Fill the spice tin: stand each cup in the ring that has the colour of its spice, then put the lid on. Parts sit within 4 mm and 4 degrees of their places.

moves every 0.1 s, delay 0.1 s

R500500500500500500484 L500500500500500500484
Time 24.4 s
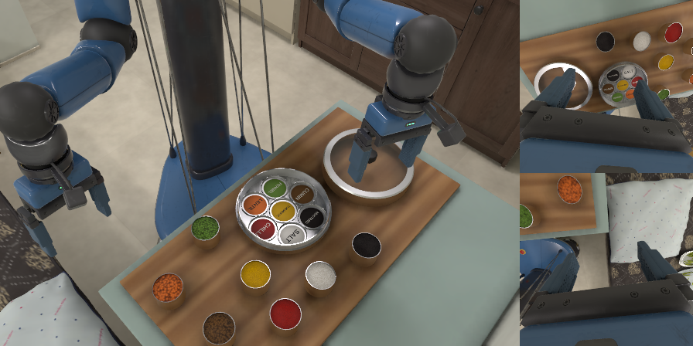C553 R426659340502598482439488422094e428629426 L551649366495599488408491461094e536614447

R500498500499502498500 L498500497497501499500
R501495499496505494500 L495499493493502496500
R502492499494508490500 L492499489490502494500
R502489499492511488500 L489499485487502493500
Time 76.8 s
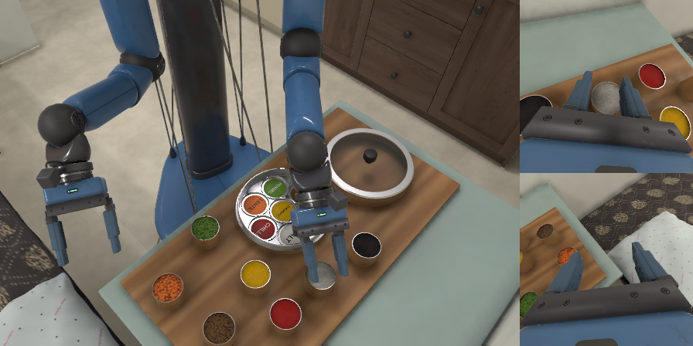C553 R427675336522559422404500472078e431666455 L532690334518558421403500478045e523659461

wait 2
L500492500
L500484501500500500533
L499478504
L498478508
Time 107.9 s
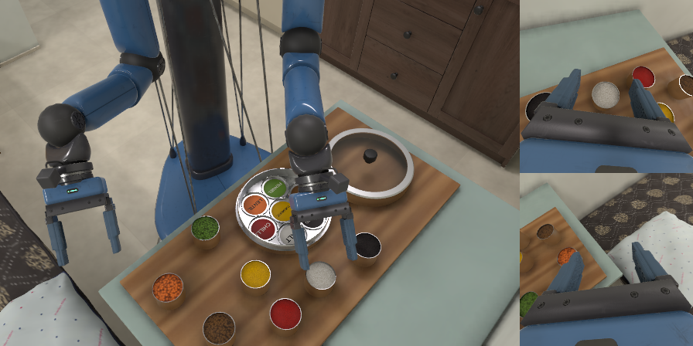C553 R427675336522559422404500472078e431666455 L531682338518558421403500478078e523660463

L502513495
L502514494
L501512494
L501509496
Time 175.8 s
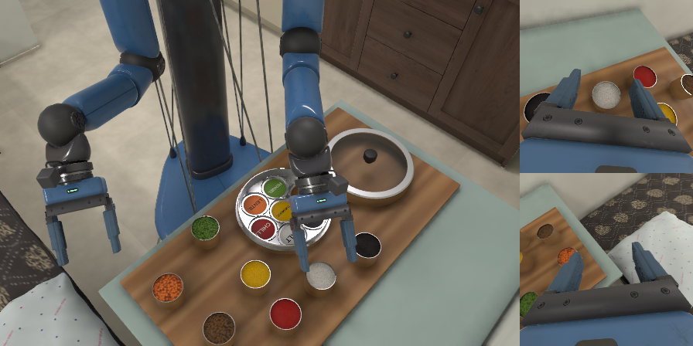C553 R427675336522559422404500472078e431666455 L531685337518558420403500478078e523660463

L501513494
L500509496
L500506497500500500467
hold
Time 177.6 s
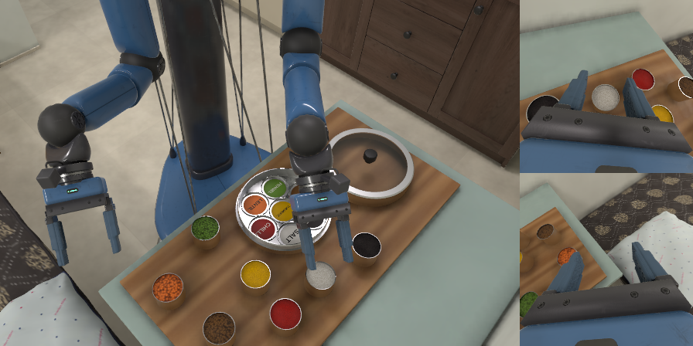C553 R427675336522559422404500472078e431666455 L531682337518558420403500478064e523659463

hold
hold
hold
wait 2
L501506497
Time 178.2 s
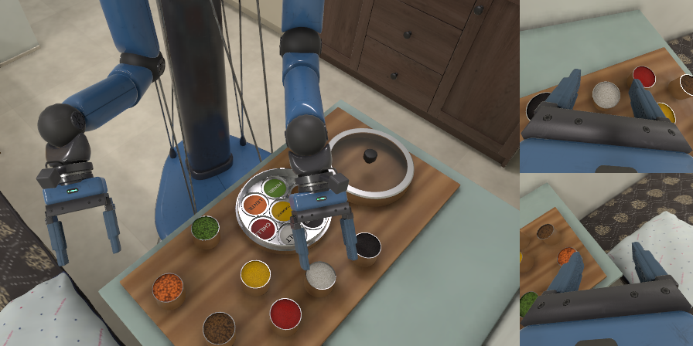C553 R427675336522559422404500472078e431666455 L531683338518558420403500478078e523660464

L501512495
L501514494
L501513494
L501509496
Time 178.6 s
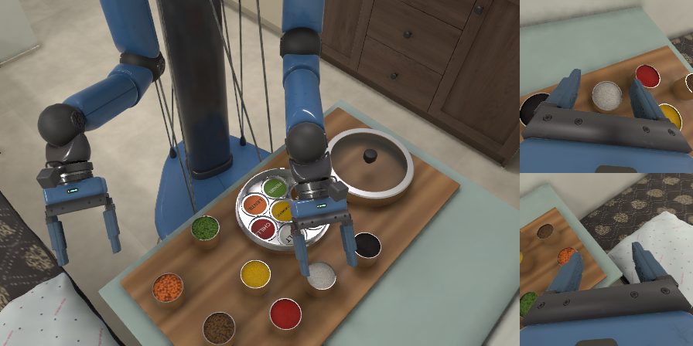C553 R427675336522559422404500472078e431666455 L531687336518558421403500478078e523659462

L500506498500500500467
L500503499
L500502499
hold
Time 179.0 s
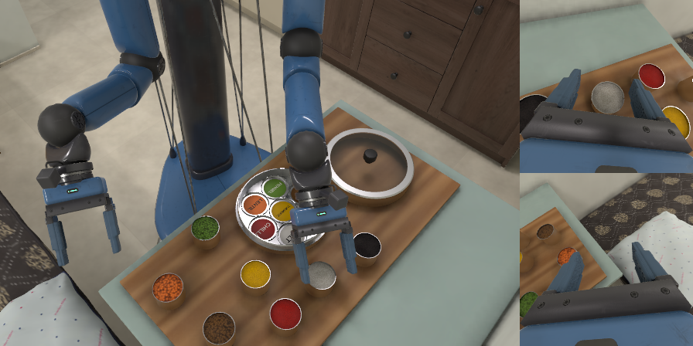C553 R427675336522559422404500472078e431666455 L532690335518558420403500478078e523659461

hold
hold
hold
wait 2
L500492501
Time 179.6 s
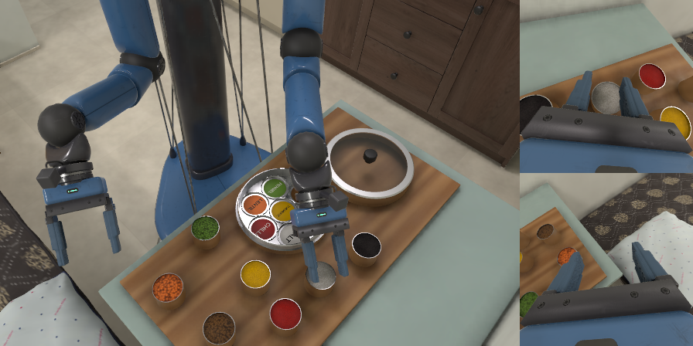C553 R427675336522559422404500472078e431666455 L532690334518558420403500478045e523659461

L500484502500500500533
L499479504
L498479507
L498489508
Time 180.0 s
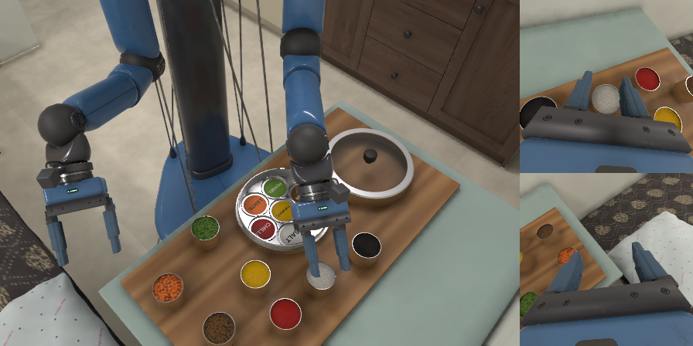C553 R427675336522559422404500472078e431666455 L532684335518558420403500478045e523659462

L499501506
L500504503
hold
hold
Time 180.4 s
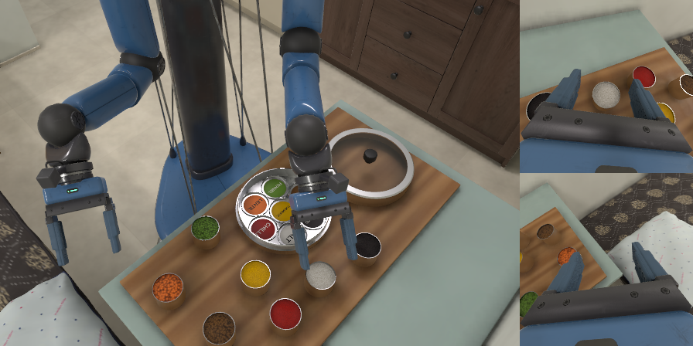C553 R427675336522559422404500472078e431666455 L531683338518558420403500478078e523660464

hold
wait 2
L501506497
L501512495
L501514494
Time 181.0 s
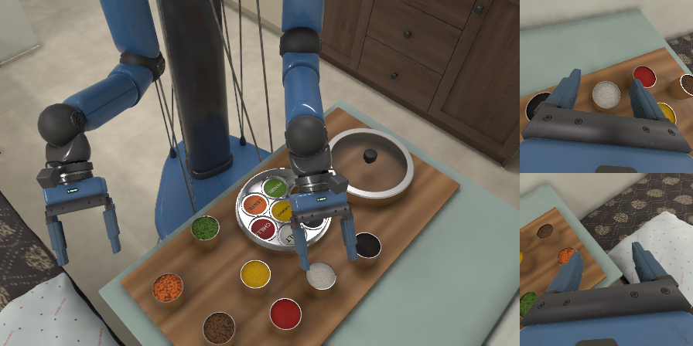C553 R427675336522559422404500472078e431666455 L531684337518558420403500478078e523660463

L501512494
L501509496
L500506498500500500467
L500503498
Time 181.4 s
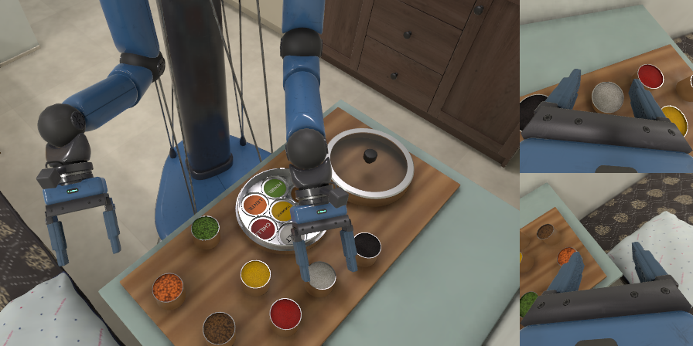C553 R427675336522559422404500472078e431666455 L532689335519558421403500478078e523659462

L500502499
hold
hold
hold
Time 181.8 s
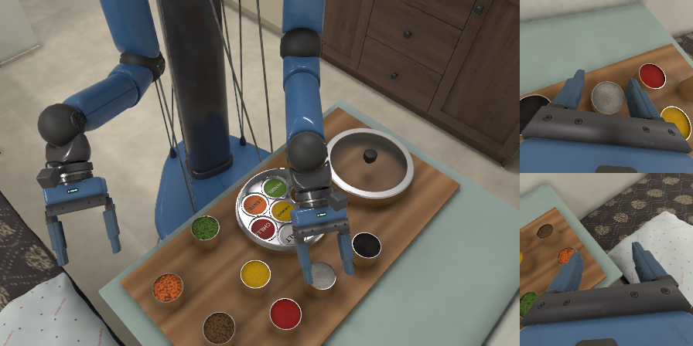C553 R427675336522559422404500472078e431666455 L532690334519558421403500478060e523659461

hold
hold
hold
L500492500
L500484501500500500533
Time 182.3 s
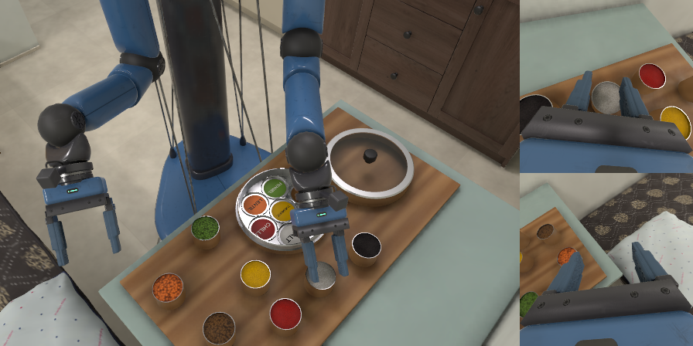C553 R427675336522559422404500472078e431666455 L532690334519558421403500478045e523659461

L499478504
L498478508
L498489508
L499502506
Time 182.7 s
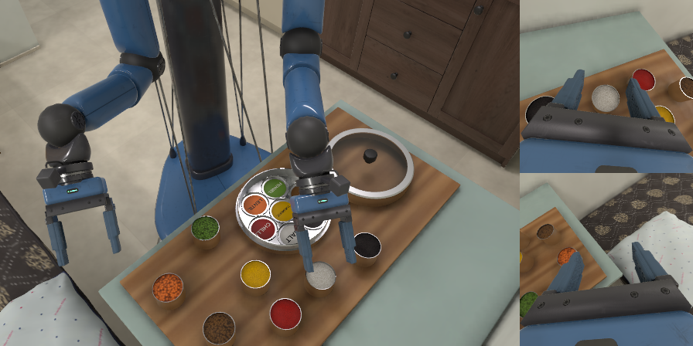C553 R427675336522559422404500472078e431666455 L531681337518558420403500478075e523659462

L500504503
hold
L500500500
hold
L500501500
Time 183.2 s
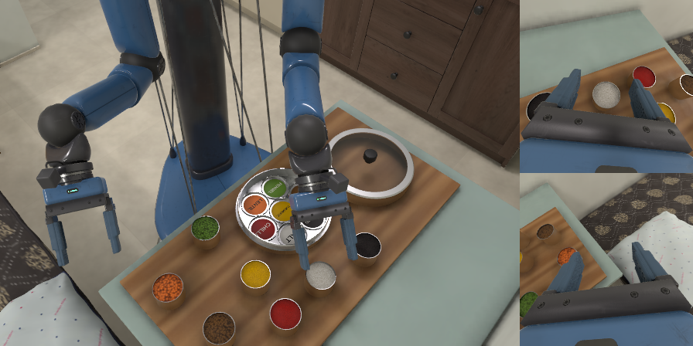C553 R427675336522559422404500472078e431666455 L531683338518558421403500478078e523660464

L501506498
L501512495
L501514494
L501512494
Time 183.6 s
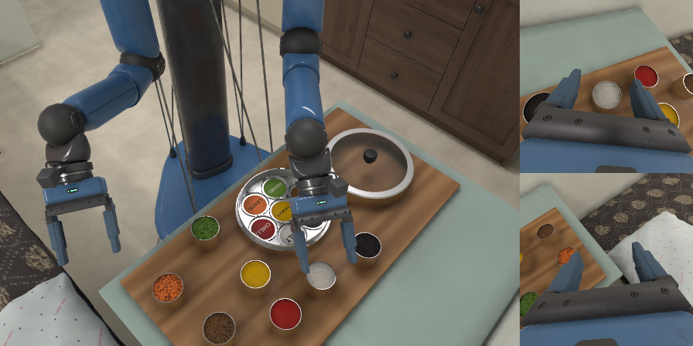C553 R427675336522559422404500472078e431666455 L531685337519558421403500478078e523659463

L501509495
L501506497500500501467
L500503499
L500502500
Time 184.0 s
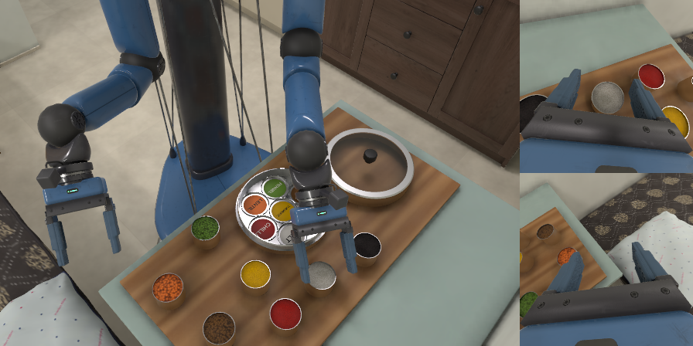C553 R427675336522559422404500472078e431666455 L532690335518558421403500478078e523659461

hold
hold
L500500500
hold
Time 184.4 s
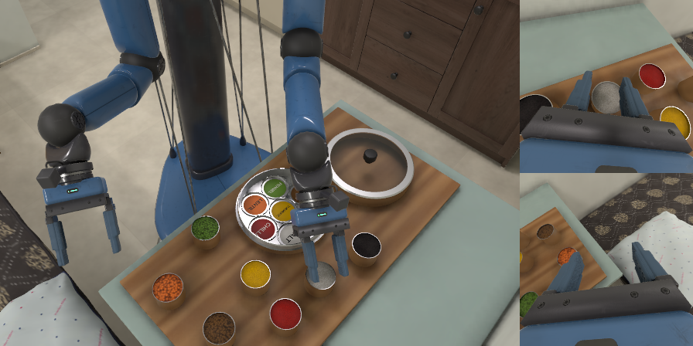C553 R427675336522559422404500472078e431666455 L532690334518558421403500478045e523659461

hold
hold
L500492500
L500484501500500500533
L499478504
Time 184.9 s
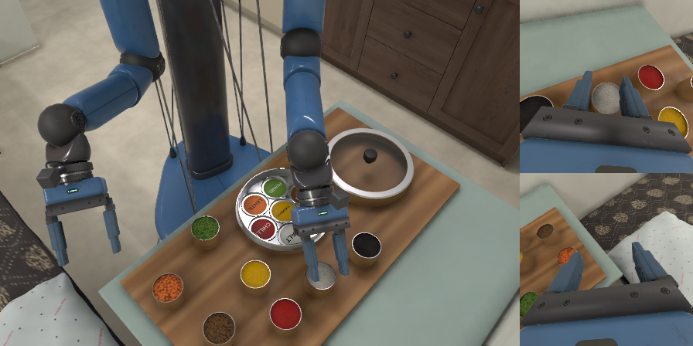C553 R427675336522559422404500472078e431666455 L532688334518558421403500478045e523659461

L498478508
L498489508
L499501506
L500504503
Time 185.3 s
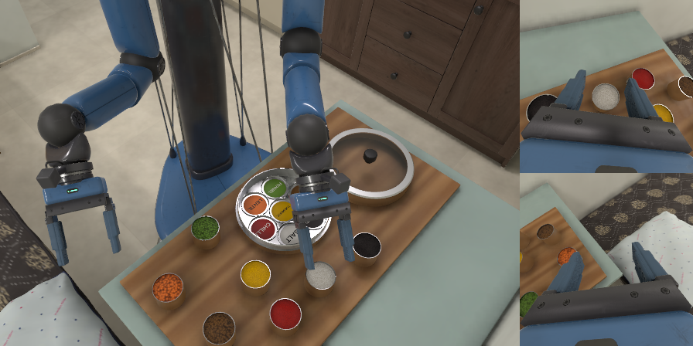C553 R427675336522559422404500472078e431666455 L531682337518558421403500478070e523659463

L500502501
hold
hold
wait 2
L500506497
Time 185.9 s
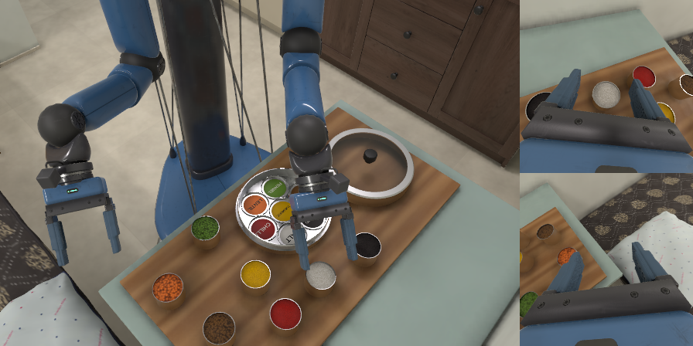C553 R427675336522559422404500472078e431666455 L531683338518558421403500478078e523660464

L501512494
L501514494
L501512495
L501509496
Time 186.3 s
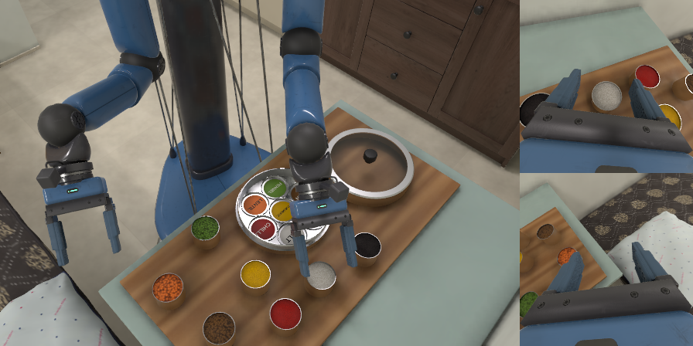C553 R427675336522559422404500472078e431666455 L531687336518558421403500478078e523659462

L501506497500500500467
L500503498
L500502500
L500501500
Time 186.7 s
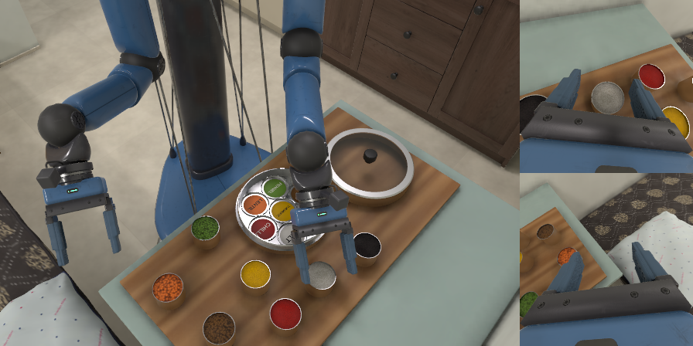C553 R427675336522559422404500472078e431666455 L532690334518558421403500478078e523659461

hold
hold
hold
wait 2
L500492501
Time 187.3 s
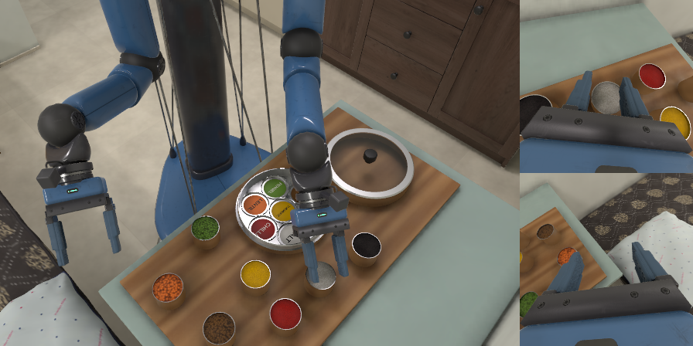C553 R427675336522559422404500472078e431666455 L532690334518558421403500478045e523659461

L500484501500500500533
L499478504
L498478507
L498489508
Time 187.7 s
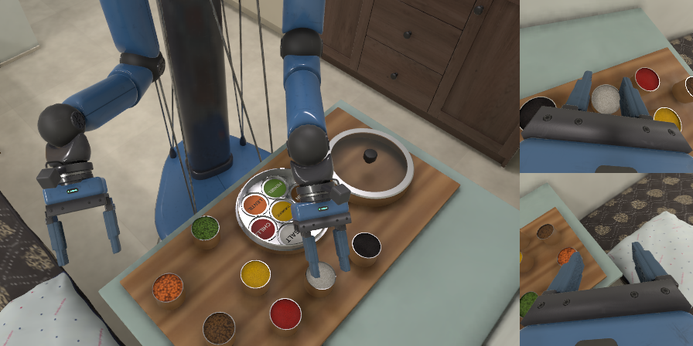C553 R427675336522559422404500472078e431666455 L532684335518558421403500478052e523659461

L499501507
L500504503
L500502501
hold
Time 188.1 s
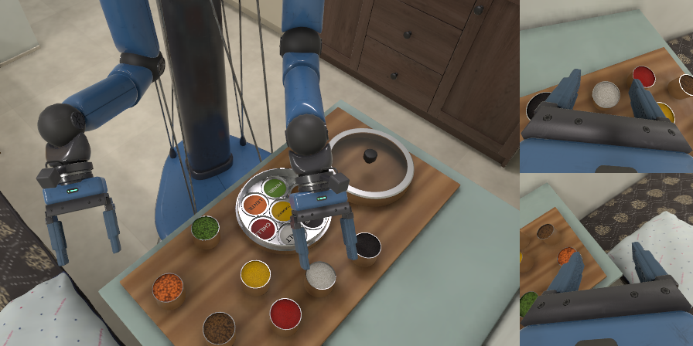C553 R427675336522559422404500472078e431666455 L531683338518558421403500478078e523660464

L500500500
L500500499
L501506497
L501512495
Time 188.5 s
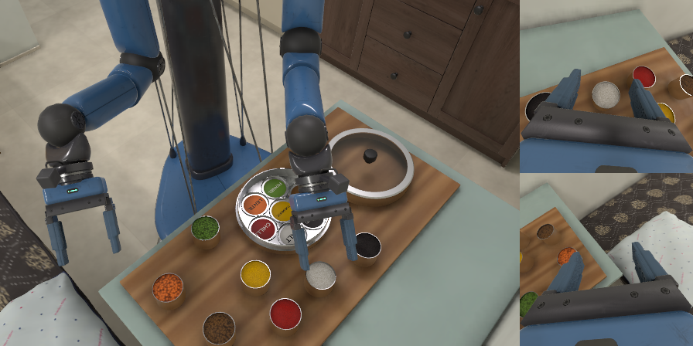C553 R427675336522559422404500472078e431666455 L531683337518558421403500478078e523660463

L501514494
L501512494
L501509496
L501506498500500500467
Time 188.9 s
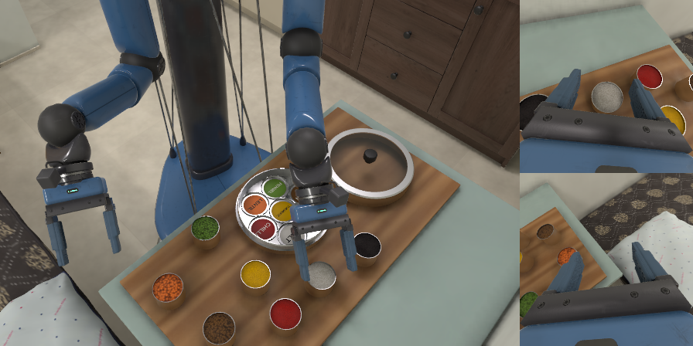C553 R427675336522559422404500472078e431666455 L532689335518558421403500478078e523659462

L500503499
L500502499
hold
hold
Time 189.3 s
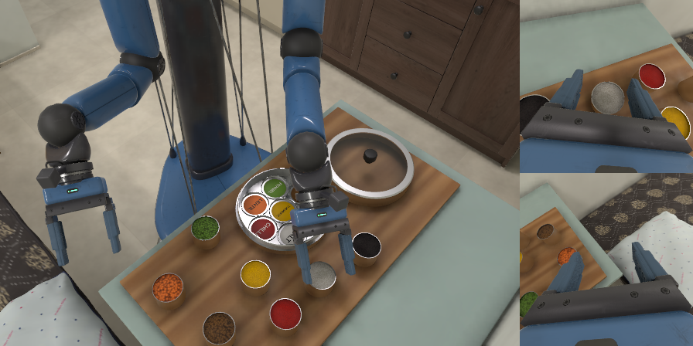C553 R427675336522559422404500472078e431666455 L532690334518558421403500478064e523659461

hold
hold
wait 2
L500492500
L500484501500500500533
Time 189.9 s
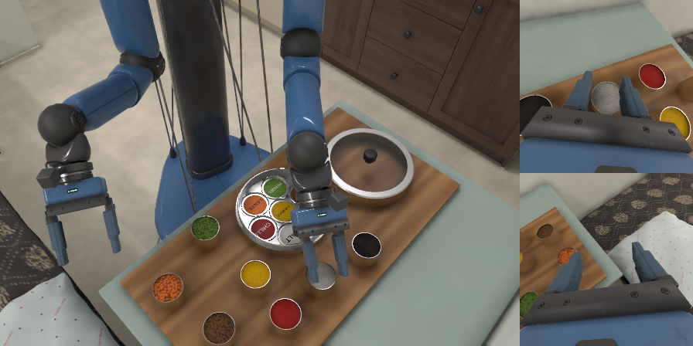C553 R427675336522559422404500472078e431666455 L532690334518558421403500478045e523658461

L499478505
L498479508
L498490508
L499501506
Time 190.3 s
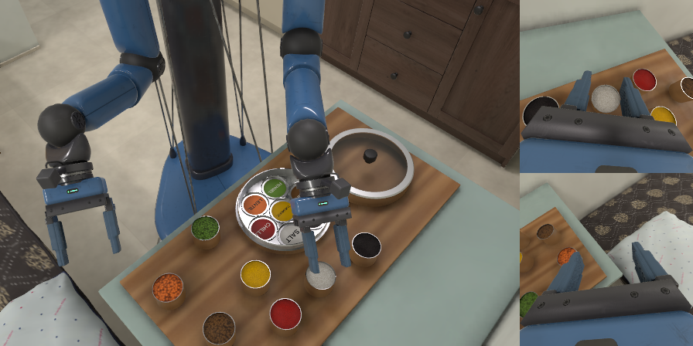C553 R427675336522559422404500472078e431666455 L531682336518558421403500478054e523659462

L500504503
hold
hold
hold
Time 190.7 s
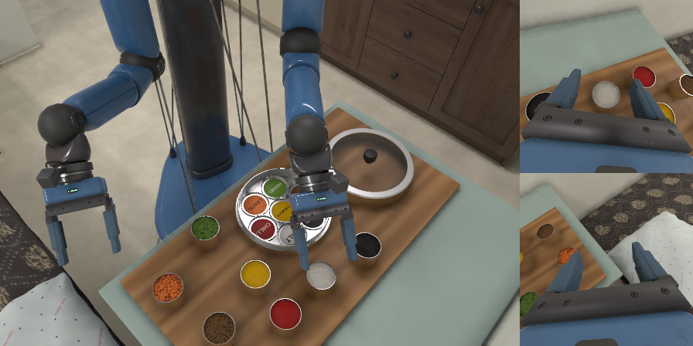C553 R427675336522559422404500472078e431666455 L531683338518558421403500478078e523660464

L501506498
L501512495
L501514494
L501512494
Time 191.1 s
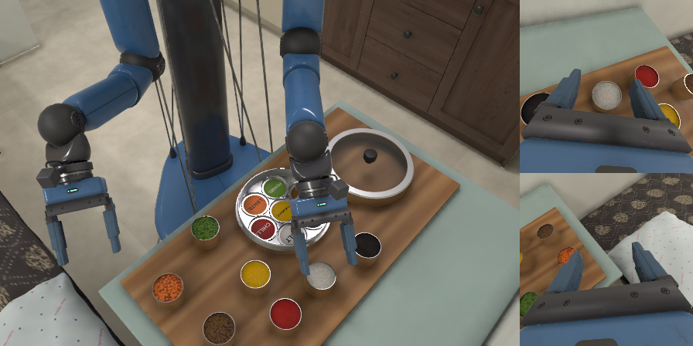C553 R427675336522559422404500472078e431666455 L531686336518558421403500478078e523659463

L501509496
L501506498500500500467
L500503499
L500502499
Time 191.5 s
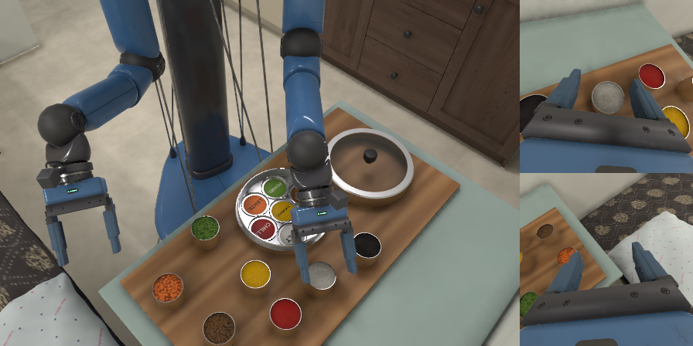C553 R427675336522559422404500472078e431666455 L532690335518558421403500478078e523659461

hold
hold
hold
hold
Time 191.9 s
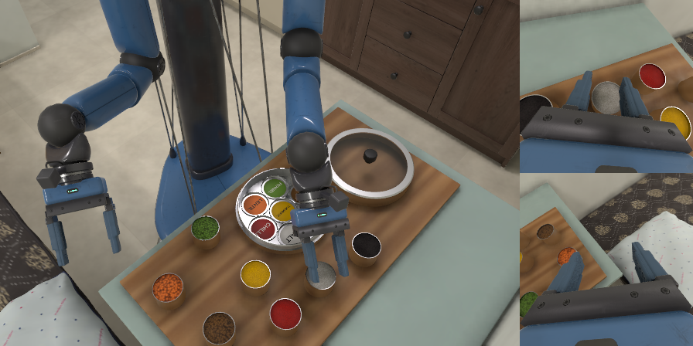C553 R427675336522559422404500472078e431666455 L532690334518558421403500478045e523659461

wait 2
L500492500
L500484501500500500533
L499478504
L498478508
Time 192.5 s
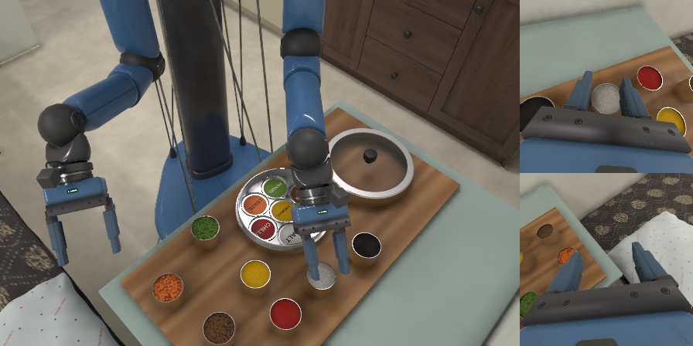C553 R427675336522559422404500472078e431666455 L532687334518558421403500478045e523659461

L498489508
L499502506
L500504503
hold
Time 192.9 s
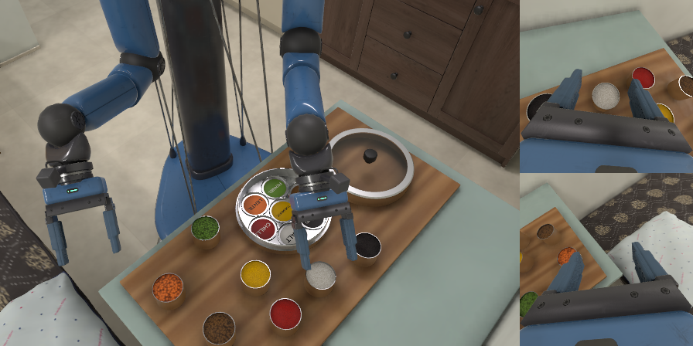C553 R427675336522559422404500472078e431666455 L531682338518558421403500478078e523660463

L500500500
hold
L500501500
L500506497
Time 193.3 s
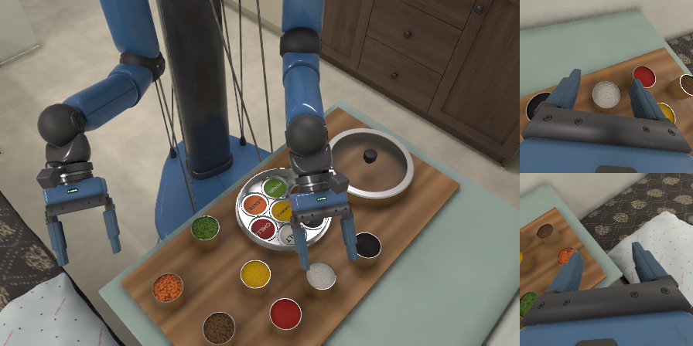C553 R427675336522559422404500472078e431666455 L531683338518558421403500478078e523660464

L501512495
L501514494
L501512494
L501509496
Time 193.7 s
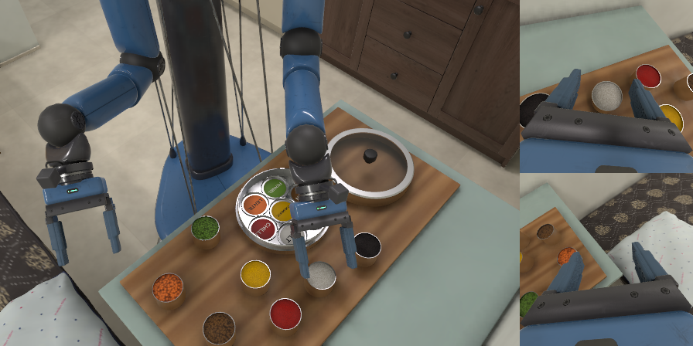C553 R427675336522559422404500472078e431666455 L531688336518558421403500478078e523659462

L501506498500500500467
L500503499
L500502500
L500501500
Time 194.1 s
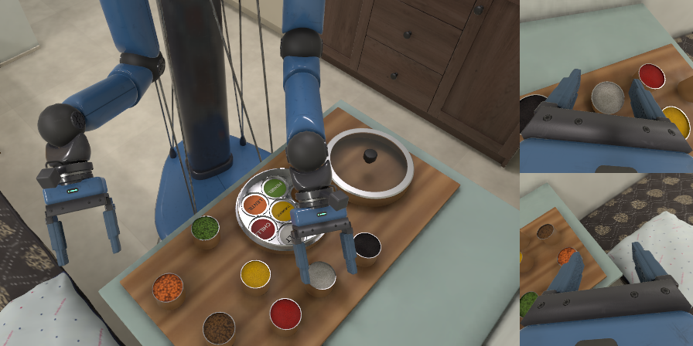C553 R427675336522559422404500472078e431666455 L532690334518558421403500478078e523659461

hold
hold
hold
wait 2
L500492500
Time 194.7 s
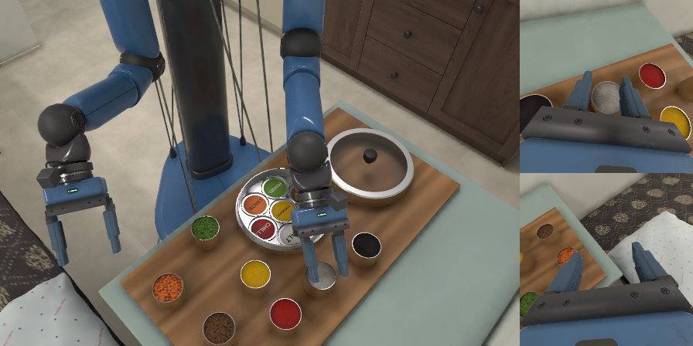C553 R427675336522559422404500472078e431666455 L532690334518558421403500478045e523659461

L500484501500500500533
L499478504
L498478507
L498489508
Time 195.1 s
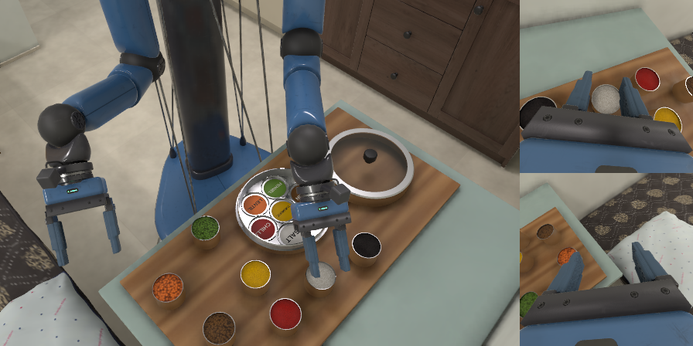C553 R427675336522559422404500472078e431666455 L532684335518558421403500478045e523659461

L499502507
hold
hold
hold
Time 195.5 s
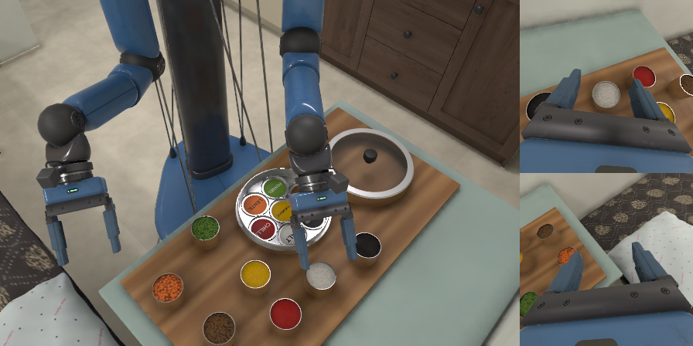C553 R427675336522559422404500472078e431666455 L531683338518558421403500478078e523660464

hold
hold
L501506498
L501513495
L501515494
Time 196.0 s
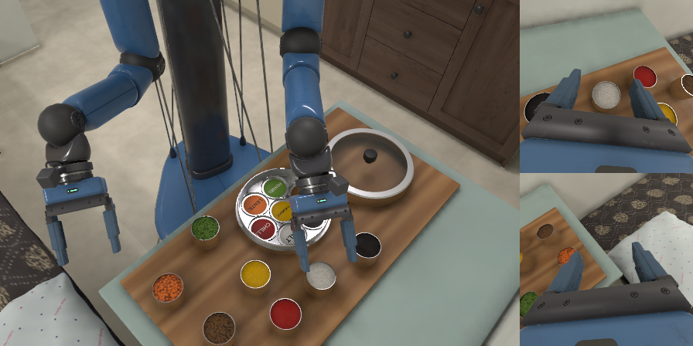C553 R427675336522559422404500472078e431666455 L531685337518558421403500478078e523660463

L501512494
L501509496
L501506498500500500467
L500503499
